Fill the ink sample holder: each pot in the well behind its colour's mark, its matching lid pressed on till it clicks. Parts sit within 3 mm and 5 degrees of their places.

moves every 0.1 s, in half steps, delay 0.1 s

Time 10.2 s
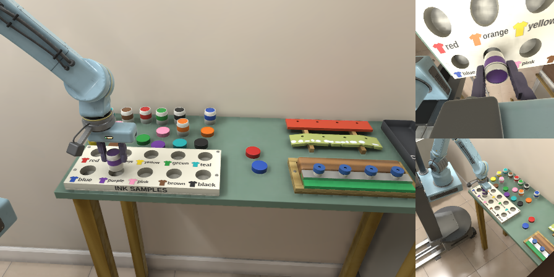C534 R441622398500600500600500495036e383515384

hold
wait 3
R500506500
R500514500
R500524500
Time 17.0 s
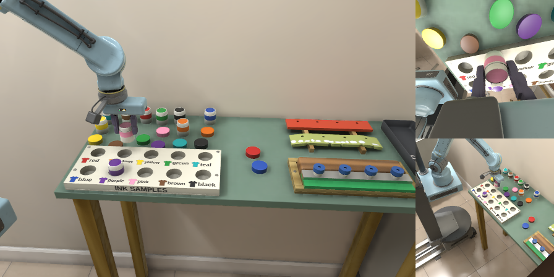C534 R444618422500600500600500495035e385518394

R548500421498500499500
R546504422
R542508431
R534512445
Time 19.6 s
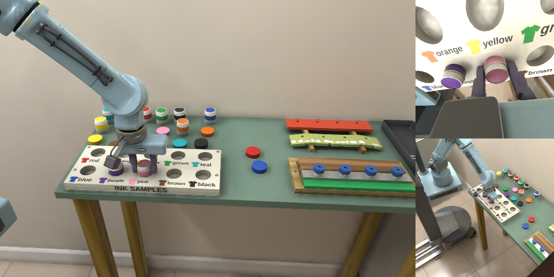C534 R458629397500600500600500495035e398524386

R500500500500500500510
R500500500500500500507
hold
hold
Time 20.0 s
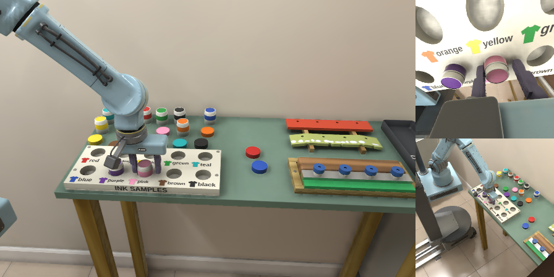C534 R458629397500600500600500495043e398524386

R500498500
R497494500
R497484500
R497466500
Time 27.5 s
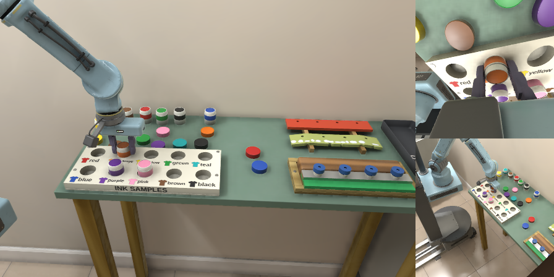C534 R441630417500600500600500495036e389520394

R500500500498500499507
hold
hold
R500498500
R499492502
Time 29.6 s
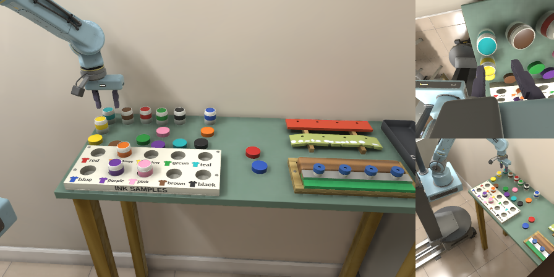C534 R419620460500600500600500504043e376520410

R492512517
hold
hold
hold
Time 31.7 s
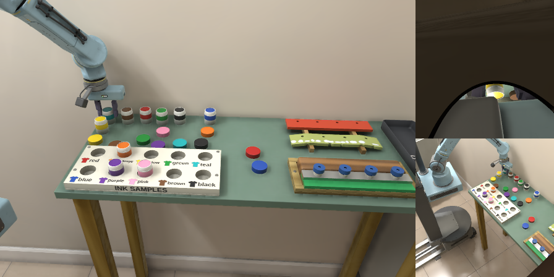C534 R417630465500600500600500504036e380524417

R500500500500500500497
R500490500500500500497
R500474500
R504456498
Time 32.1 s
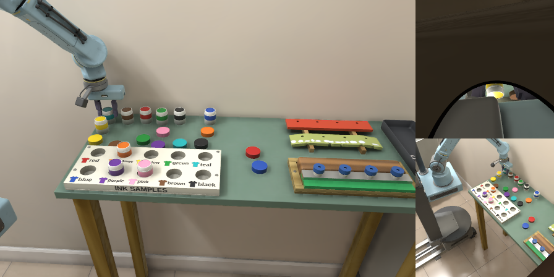C534 R417630465500600500600500504036e380524416

R509446494
R522444484
R542448471
R561458459
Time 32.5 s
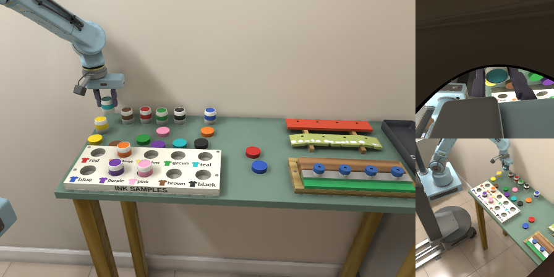C534 R420619463500600500600500504036e377521412

R582468449
R592478442
R596488437
R592496439
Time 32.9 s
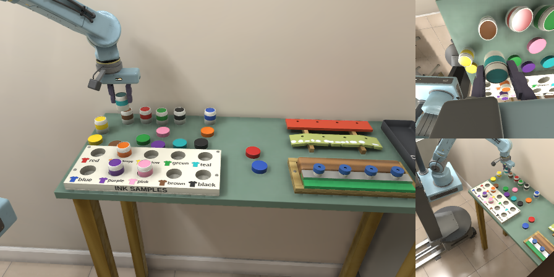C534 R436612453500600500600500504036e382520406

R593502440
R594508439
R593512440498500499500
R594516439
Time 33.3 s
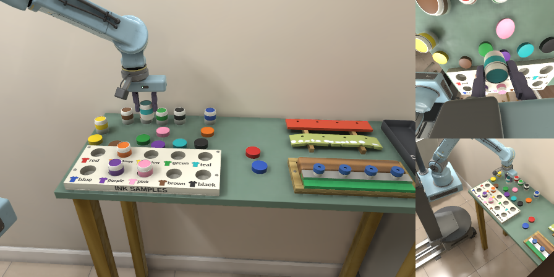C534 R456612439499600500600501504036e393525402

R593518440
R592520439
R593520440
R588522444
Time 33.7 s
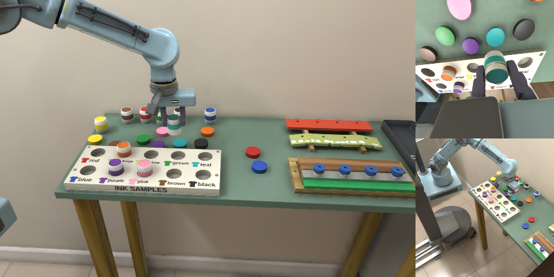C534 R476616426500600500600500505036e406533398

R575522451
R554518466
R535516477
R517512488
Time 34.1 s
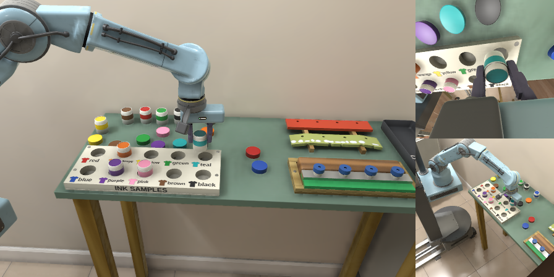C534 R493621415500600500600500504036e418544394

R506510495
R502506501
hold
hold
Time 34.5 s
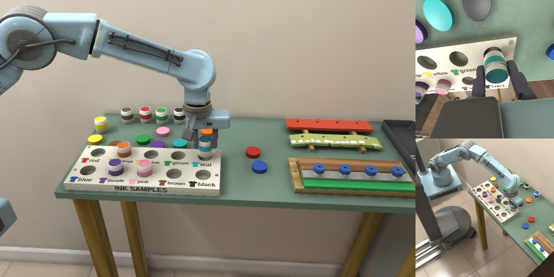C534 R495623414500600500600500504036e420546393

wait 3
R500506500
R500512500
R500522500
R500528500
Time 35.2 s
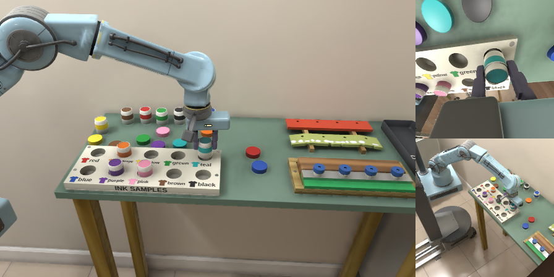C534 R495624414500600500600500504036e420547393

R500528500
R500518500
R500508500
hold
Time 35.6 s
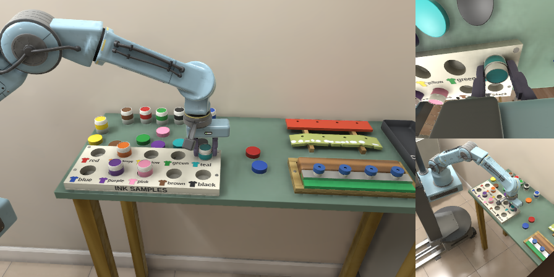C534 R495630414500600500600500504036e421549394

hold
R500502500500500500507
hold
R500500500
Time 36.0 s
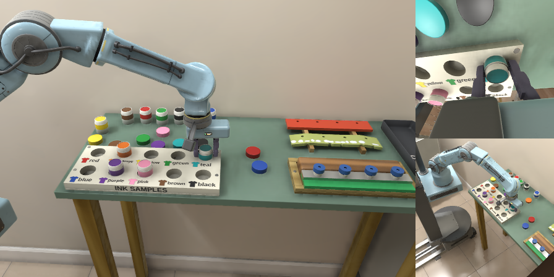C534 R495630414500600500600500504043e421549394

hold
R500496500
R497492500
R497478500
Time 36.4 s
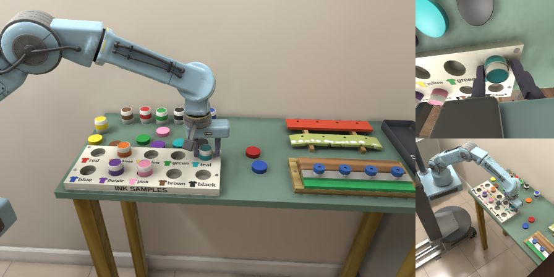C534 R495629414500600500600500504043e421548394

R497464500
R497458508
R490462520
R483468539503500500500
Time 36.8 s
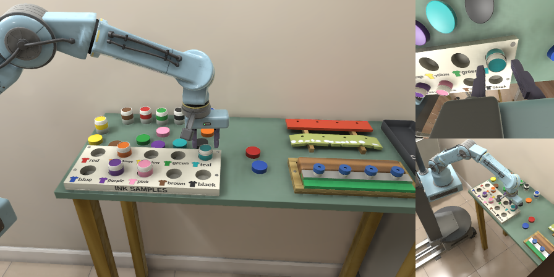C534 R494622415500600500600500504043e419546393

R475476559
R468486576503500500500
R463490588504500501500
R461494591
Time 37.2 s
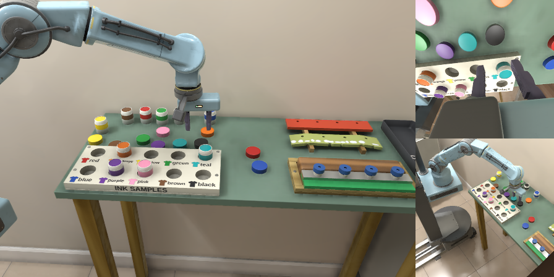C534 R488617429500600502600499504043e415543398

R460500595504500501500
R460506595
R461508594504500501500
R463512588
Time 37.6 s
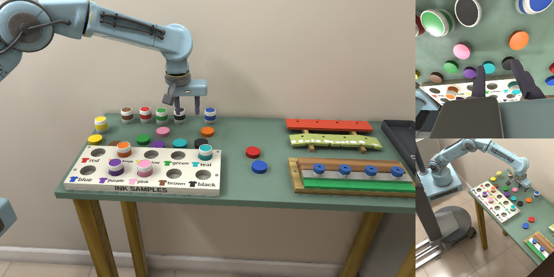C534 R479618452500600505600500504043e410544410

R469514574503500500500
R475516556
R485516536
R494512518
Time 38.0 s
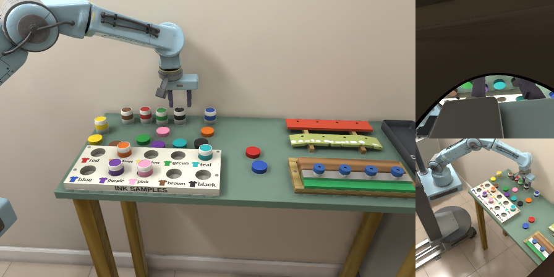C534 R473621464500600506600500504043e409546416

R498506506502500501500
hold
hold
R500500500
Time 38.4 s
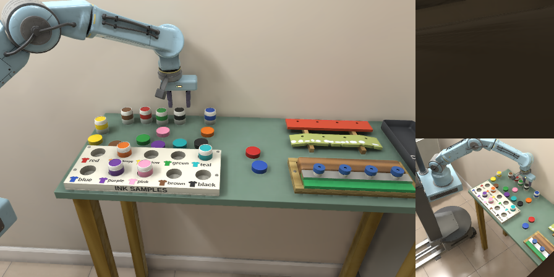C534 R473622466499600507600500504043e409547417

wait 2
R500510500
R500522500
R499530502
R500532500
R500528500
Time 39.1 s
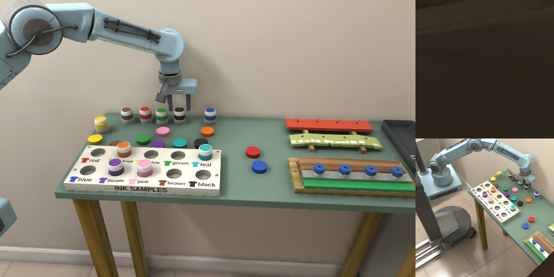C534 R473626466499600507600500504043e410548418

R500522500
R500512500
R503506500
hold
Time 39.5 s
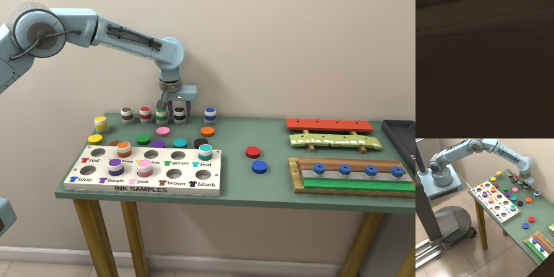C534 R473630466499600507600500504043e411550418

hold
R500500500501500498491
hold
R500498500500500500500
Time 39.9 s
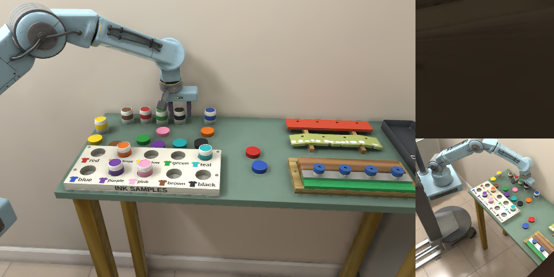C534 R473631466500600507600500504043e411550418

hold
R500500500500500500497
hold
R500498500
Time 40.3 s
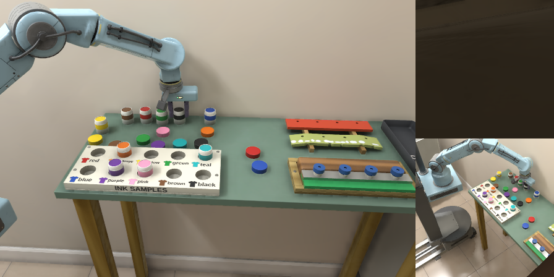C534 R473631466500600507600500504036e411550418

R501484498
R503470492
R508462473
R513464457
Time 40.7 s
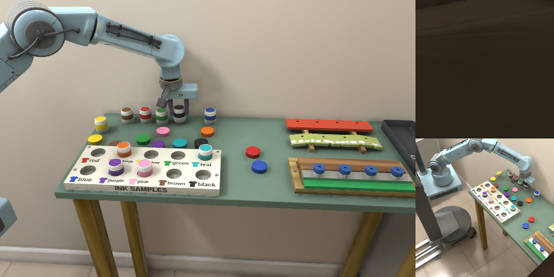C534 R473627465500600507600500504036e410549417

R518464436
R525468421
R528472411
R527474408
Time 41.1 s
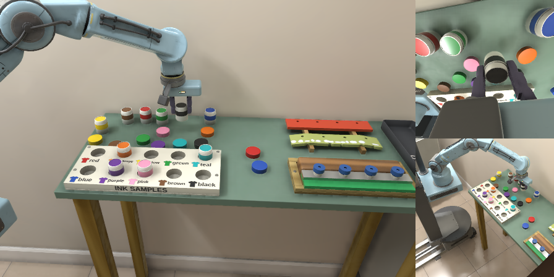C534 R478619450500600507600500504036e410541406

R526478409
R527482408
R529488409
R530490407
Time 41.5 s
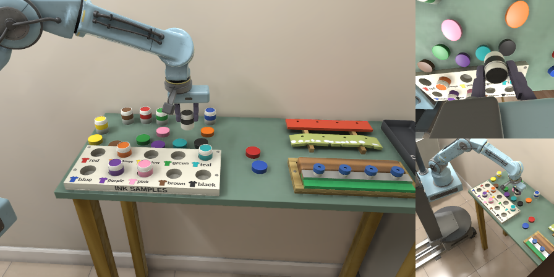C534 R483615432500600508600500504036e411538398

R527496408
R526502409
R528510411
R526518417
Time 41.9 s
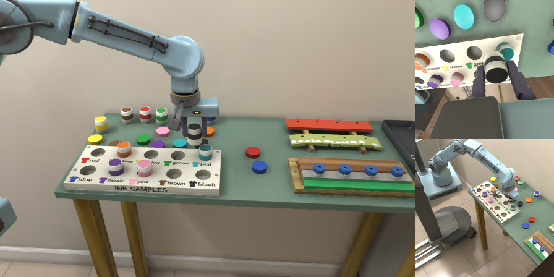C534 R489614412500600508600500504036e414538388

R522524431
R515524451498500499500
R508524473
R504524488
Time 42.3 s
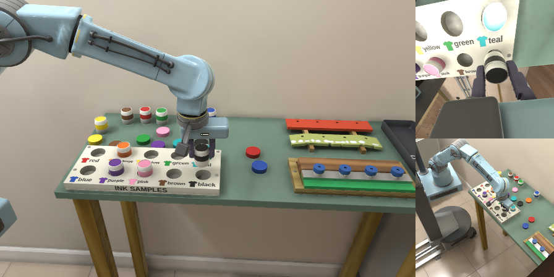C534 R493619397500600507600500504036e417540381

R502518494
R501510498
hold
hold
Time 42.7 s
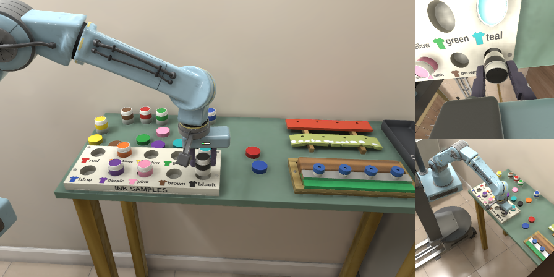C534 R494623395500600507600500504036e419541380

R500500500
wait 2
R500506500
R499514502
R499524502
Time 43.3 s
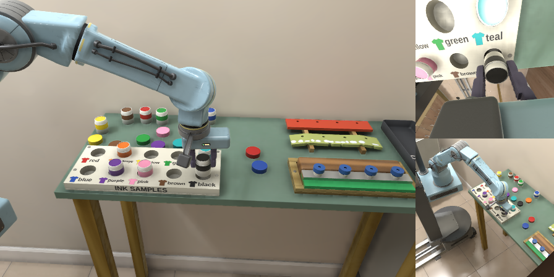C534 R494624395500600507600500504036e419542380

R500528500
R500526500
R500518500
R500508500
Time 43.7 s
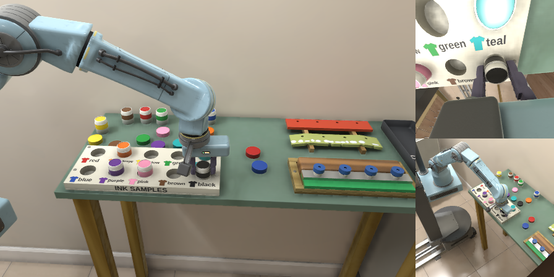C534 R494629395500600507600500504036e420543381

hold
hold
R500502500500500500507
hold
hold
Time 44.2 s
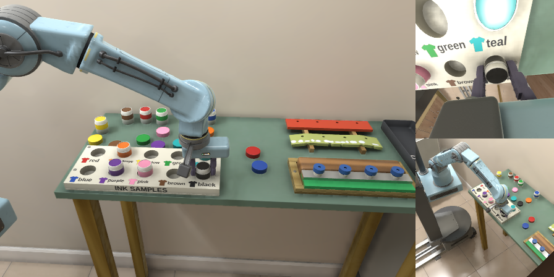C534 R494630395500600507600500504038e420544380

hold
R500496500
R497490500
R497478500
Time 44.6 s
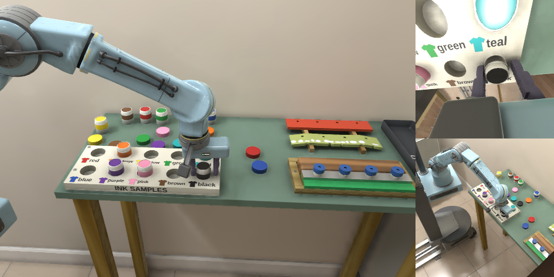C534 R494629396500600507600500504043e420543380

R497464500
R497456508500498500500
R491460518
R482468537499494502500
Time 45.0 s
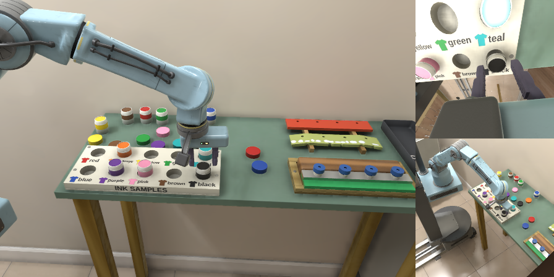C534 R493622397500600507600499505043e418541381

R472474554497492500500
R464480571498490499500
R457484580498488499500
R453490588497486500500
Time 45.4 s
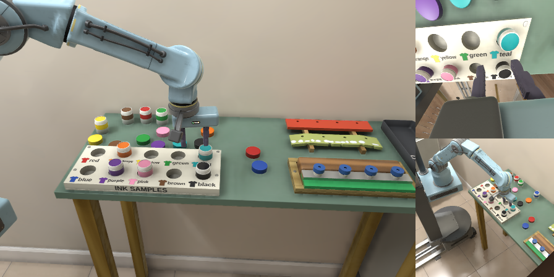C534 R486616409500600506599499511043e413537386

R455496589497486500500
R455500589497488500500
R453502588497488500500
R455504586498486499500
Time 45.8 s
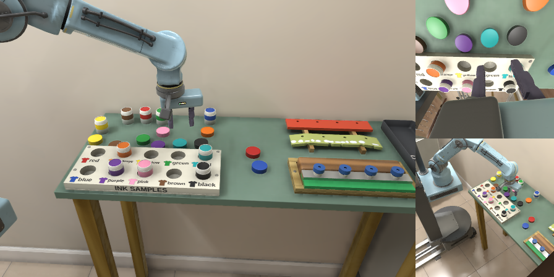C534 R477616429499600504598500521043e408534395

R455508589498486499500
R454510591497486500500
R455512586497488500500
R457514580498488499500
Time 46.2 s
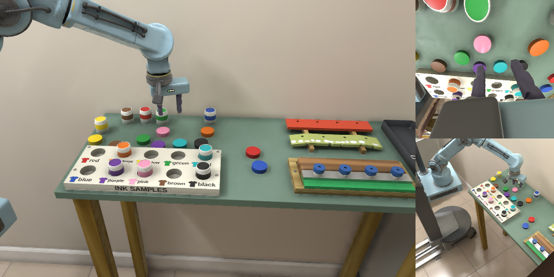C534 R467617448499600502595500531043e404534404

R465516569498490499500
R476518552498492499500
R483518535
R491512516500498500500
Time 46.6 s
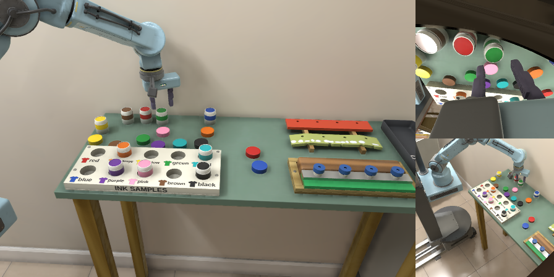C534 R460621462500600500593500538043e402537414

R496506505
hold
hold
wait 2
R500510500
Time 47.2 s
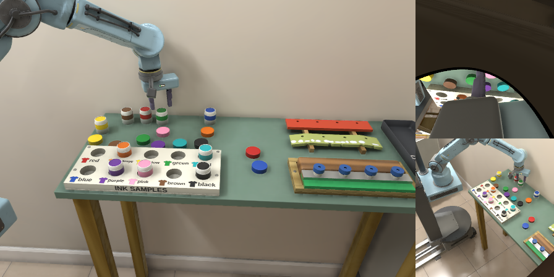C534 R459622463500600500593500538043e402538414

R502520501
R502530501
R500532500
R500528500
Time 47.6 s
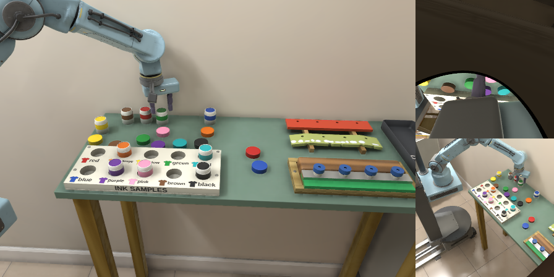C534 R459627463500600500593500538043e403539415

R500522500
R500512500
R502504501
hold
